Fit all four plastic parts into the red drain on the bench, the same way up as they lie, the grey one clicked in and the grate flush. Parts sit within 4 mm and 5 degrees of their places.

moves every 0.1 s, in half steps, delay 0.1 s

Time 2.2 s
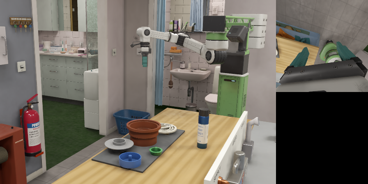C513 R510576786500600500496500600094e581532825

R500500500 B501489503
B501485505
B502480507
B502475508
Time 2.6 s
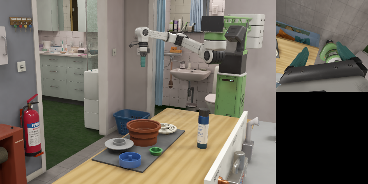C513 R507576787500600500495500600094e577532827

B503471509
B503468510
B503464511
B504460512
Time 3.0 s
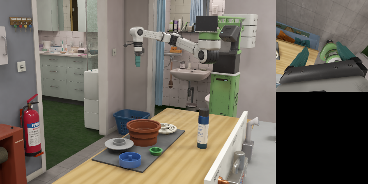C513 R497576788500600500493500600094e566532830

B504457513
B504454515
B505451516
B505448516
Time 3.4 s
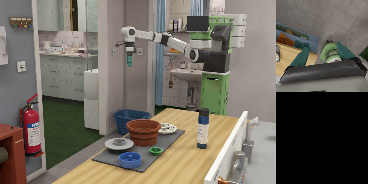C513 R479576790500600500488500599094e544532835

B505446517
B506444518
B506442518
B506441518
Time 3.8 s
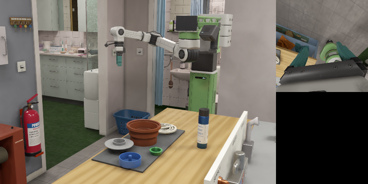C513 R462576791500600500483500599094e527532839

B506440518
B506439519
B506439519
B506439519
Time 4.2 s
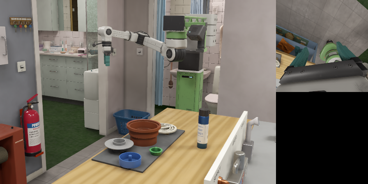C513 R440576791500600500478500598094e502532843

B506439519
B506440519
B506441519
B506443518
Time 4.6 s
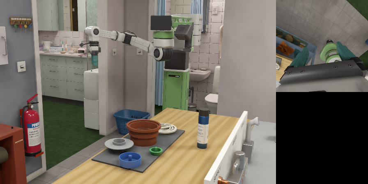C513 R418576790500600500472500596094e477532845

B506444517
B505446517
B505448517
B505451515
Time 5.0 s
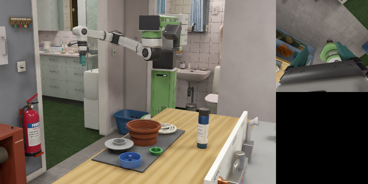C513 R398576788500600500467500594094e454532846

B505454514
B504457514
B503460513
B503463511
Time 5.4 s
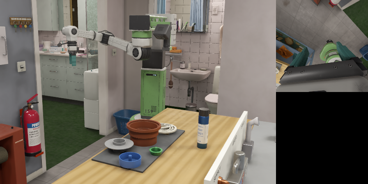C513 R381576785500600500463500593094e434532846

B503467510
B503472509
B502476508
B502480506
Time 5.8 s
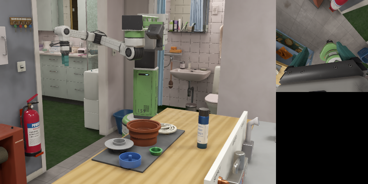C513 R369576783500600500460500592094e421532845

B502484505
B501489504
B500493502
B500497501
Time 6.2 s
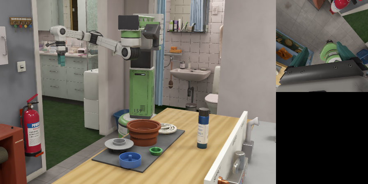C513 R363576781500600500458500591094e414532845

B503497502
B508495505
B513491509
B518487514
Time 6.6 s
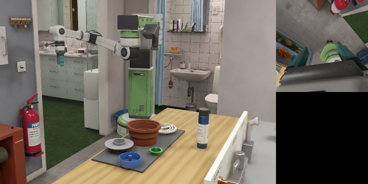C513 R362576779500600500458500591094e412532843

B523483517
B528480520
B532478523
B536475526
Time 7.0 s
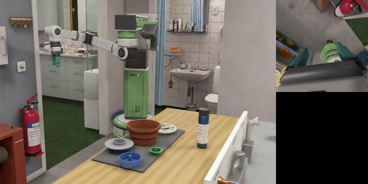C513 R358576764500600500453500588094e405532830

B539473529
B542471531
B545469533
B547467534
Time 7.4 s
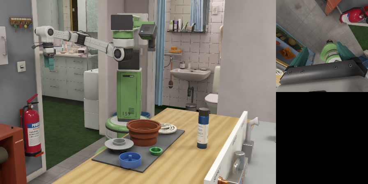C513 R353576738500600500446500584094e394532808

B548467535
B549467536
B549466536
B549466536
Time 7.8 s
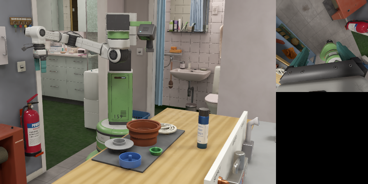C513 R350576700500600500436500577094e381532771

B548467535
B546468534
B544470532
B541471530
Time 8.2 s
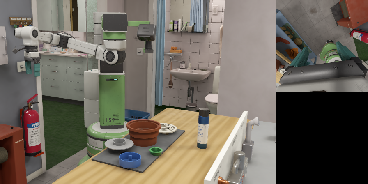C513 R350576671500600500429500570094e375532748

B538473528
B534476525
B530479522
B526482519
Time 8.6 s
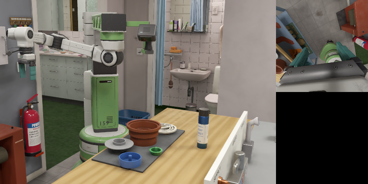C513 R353576644500600501423500564094e372532723

B522485516
B516488512
B511492508
B506496504
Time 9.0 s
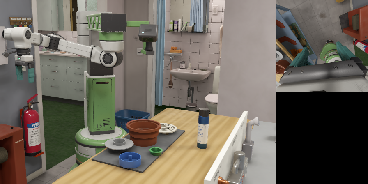C513 R356576629500600501420500560094e371532709

hold
hold
hold
hold
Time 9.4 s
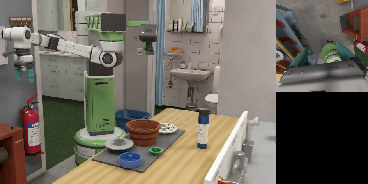C513 R357576627500600500420500560094e371532707

R517502490500492500460
R537504479500484500460
R563510461500476500460
R582514451500470500500
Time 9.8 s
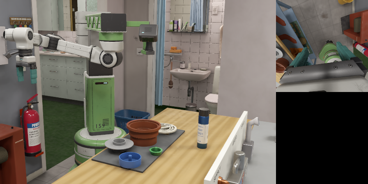C513 R362577624500600500416500554093e370532705

R595518443500468500460
R599520442500468500460
R599520442500468498460
R599522442500468498466
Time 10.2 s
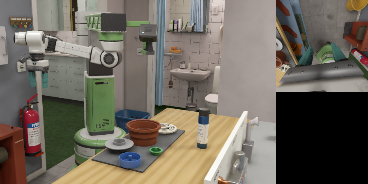C513 R384581611500600501405500530054e369533691

R597522442500468500500
R597524440500468500500
R599524440500468500500
R599524442500468498500
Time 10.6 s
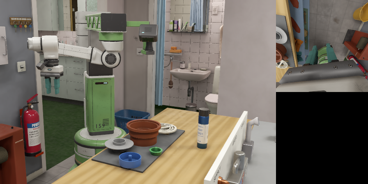C513 R402585600500600501401500510028e370535678

R599524442500468498500
R597524442498468498500
R597526442498468500500
R597526442500470500500
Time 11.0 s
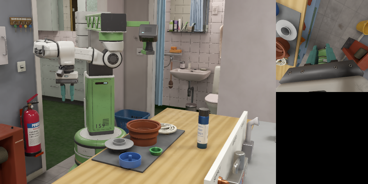C513 R422591588500600501401500487028e375537658

R597526440500468500500
R597528440500468500500
R597528442498468500500
R597530442498468498500
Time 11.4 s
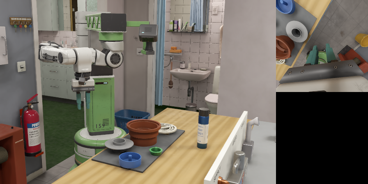C513 R443597575500600501407500464028e385540638

R595530443500468498500
R595532443500468500500
R597534444498468500500
R595538445498468498500
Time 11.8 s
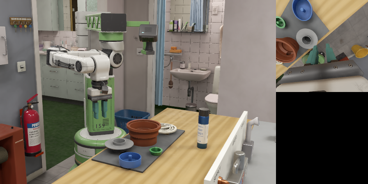C513 R463603563500600501417500444028e400543621

R591542445498468498500
R589548445498468500500
R586558448498468500500
R578568453500470500500
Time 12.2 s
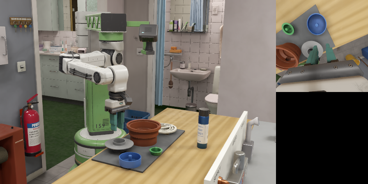C513 R482613552500600501433500426028e419549608

R560580464500470500500
R543584474498470498500
R522570485498472498500
R507550495498478498500
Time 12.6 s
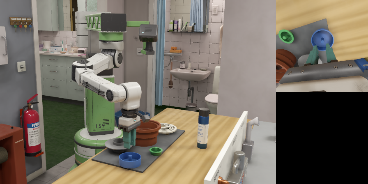C513 R494629545500600501450501413028e435558602

R500524498498488500500
hold
R500500500500500500500
hold
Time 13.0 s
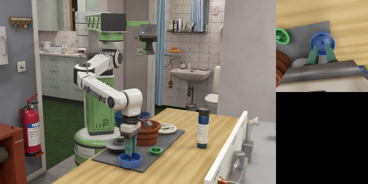C513 R494634545500600500457500410028e437562602

hold
R498510500
R498522498
R498530498
R500528500500500500482
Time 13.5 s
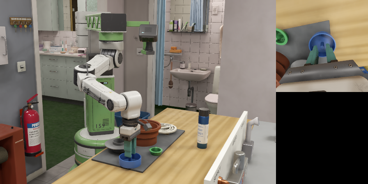C513 R494637544500600501457500410028e437563602

R500520500
R500510500
hold
hold
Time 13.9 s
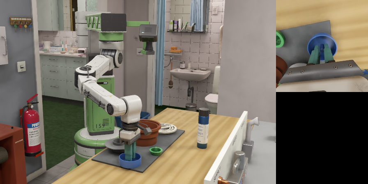C513 R494641544500600501457501410015e438565602

hold
R500480500
R500460502500500500496
R501438508
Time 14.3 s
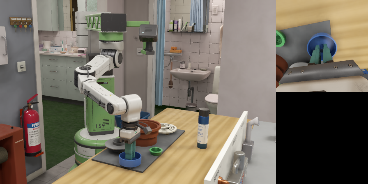C513 R494637544500600500457500410013e437563602

R505428520
R510426543e471468506
R515436567e465474509
R520450586e461472511
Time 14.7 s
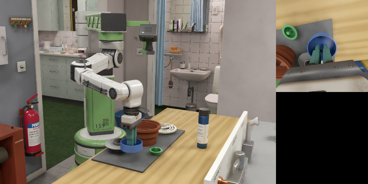C513 R496623553500600500457500410013e431556603

R523460598e467476511
R524466604
R524470604
R524478604
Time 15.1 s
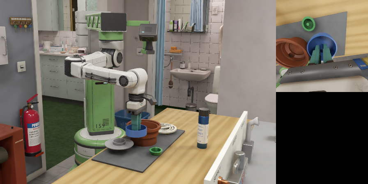C513 R500616570500600500457500410013e426553605

R524478606
R525482608
R524488606
R523498596
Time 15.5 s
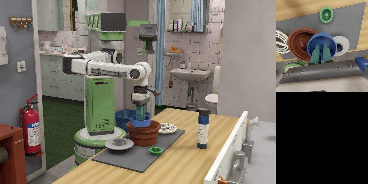C513 R505612595500600500457500410013e424549606

R521510580
R513520553
R508522527
R501516510
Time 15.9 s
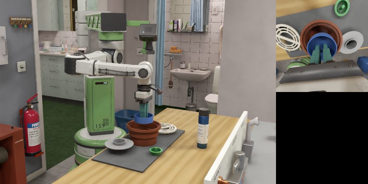C513 R508615606500600500457500410013e426550605

R500506502
R500500500
hold
hold
R500512500
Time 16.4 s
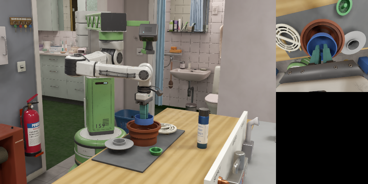C513 R509616607500600500457500410013e426551605

R498526498
R498546498
R500560498
R500570500
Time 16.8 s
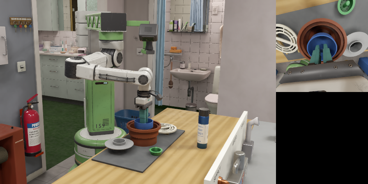C513 R508623607500600501457501410013e426554605

R500568500
R500556502
R500540502
R500524500
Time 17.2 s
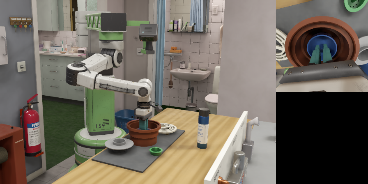C513 R508636607500600501457501410013e427562605

R500512498
R500506500
R500502502500500500510
R500500500500500500509
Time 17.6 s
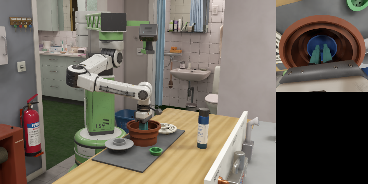C513 R508639607500600500457500410013e427564605

hold
hold
hold
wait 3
R500480502
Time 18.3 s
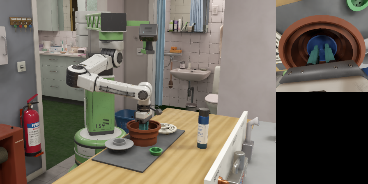C513 R508639607500600500457500410022e427564605

R500456500
R498428498e494468499
R495410495500500500540e488454500
R484412486500500500540e482452504
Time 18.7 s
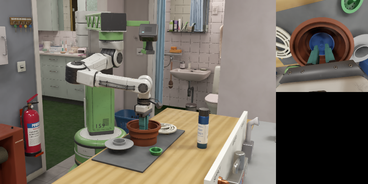C513 R508629606500600500457500410022e427560605

R470426472500500500540
R449450452500500500540
R433470434500500500540
R421488426500500500540
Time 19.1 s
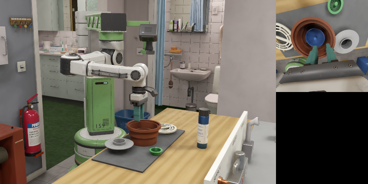C513 R500615599500600500457500410034e420551608

R419502424500500500538
R426522429
R437540440
R458558459
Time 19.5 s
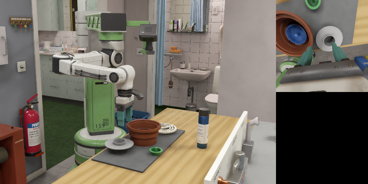C513 R483618583500600501457501410075e408552615

R477570477
R491564491
R496546499
R500522500
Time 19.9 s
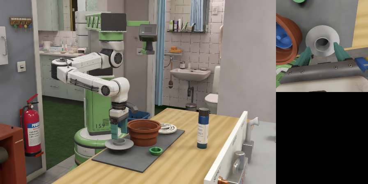C513 R480631580500600501457501410077e407559616

hold
hold
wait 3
R500498502
hold
